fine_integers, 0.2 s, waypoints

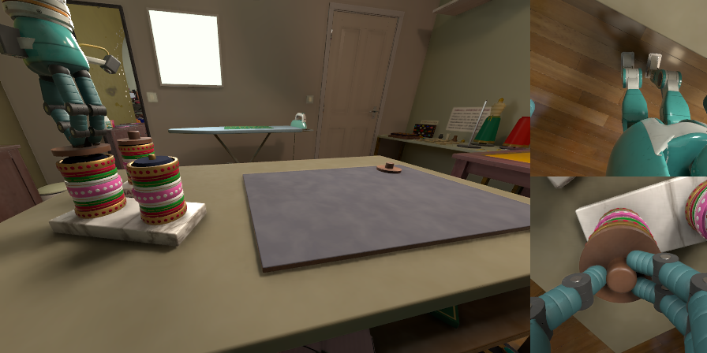R 594 34 158, -1 2 -100, -83 -56 -1, 15, tips 0 -17 146, 12 14 147, -12 17 147. L 328 179 304, 0 0 -100, 0 -100 0, 126, tips 0 75 145, 12 -74 147, -12 -74 147. Base. Head -34 20. Camera 181 -52 194, 78 -53 -34, -56 -83 0
59417,3410,15819,-27612,14633,258,1518,0,-1692,14566,1152,1417,14650,-1152,1656,14667,32751,17919,30432,-31392,-2,14,12610,0,7514,14545,1152,-7403,14656,-1151,-7404,14655,0,0,0,-5951,3504

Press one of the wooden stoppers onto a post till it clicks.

59335,3465,15721,-27615,14632,266,1239,0,-1530,14521,1152,1268,14591,-1151,1496,14630,32760,17917,30389,-31392,1,27,12610,0,7514,14545,1151,-7403,14656,-1151,-7404,14655,-2,6,0,-5923,3494
